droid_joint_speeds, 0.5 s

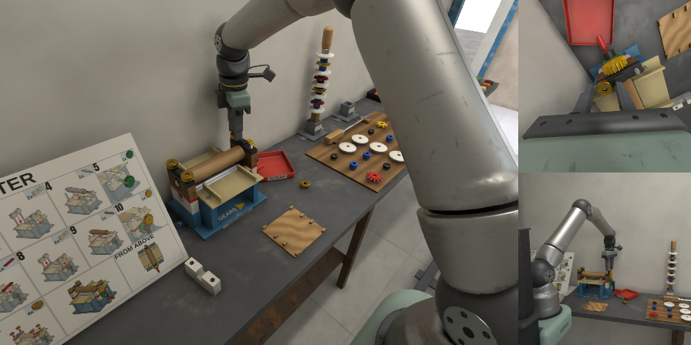R joints 18 41 7 79 -5 60 103, 629 -146 177, 0 0 -100, -92 40 0, 39. Torso joints 513. Base. Camera 111 284 569, 55 -56 -62, -70 -72 2

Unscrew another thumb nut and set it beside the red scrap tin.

[0.01, 0.00, 0.01, 0.00, -0.01, 0.00, -0.04, 1.00, 0.000, 0.000, 0.000, 0.000]
